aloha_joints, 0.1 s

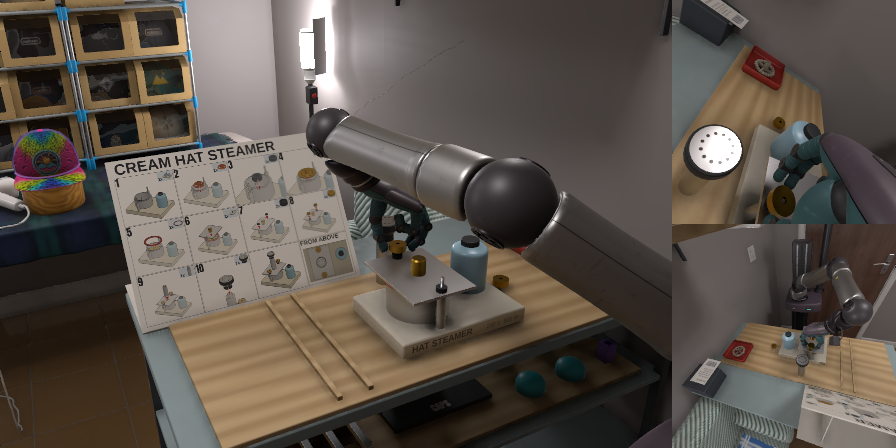R joints -42 59 -58 47 11 104 108, 611 111 129, 0 0 -100, -33 -95 0, 33, tips 15 23 124, 23 70 126, 6 71 125, -10 40 62, -22 40 56. Torso joints 594. Base. Camera -161 690 586, 79 -47 -40, -52 -86 -2
[-0.733, 1.024, -1.007, 0.823, 0.194, 1.819, 1.883, 0.34, 0.015, 0.023, 0.124, 0.023, 0.070, 0.126, 0.006, 0.071, 0.125, -0.010, 0.040, 0.062, -0.022, 0.040, 0.056, 0.594, 0.000, 0.000, 0.000]

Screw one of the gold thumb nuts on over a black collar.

[-0.847, 0.931, -1.002, 1.023, 0.095, 1.556, 1.651, 0.34, 0.015, 0.023, 0.124, 0.024, 0.071, 0.126, 0.007, 0.070, 0.125, -0.010, 0.040, 0.065, -0.022, 0.040, 0.058, 0.594, 0.000, 0.000, 0.000]
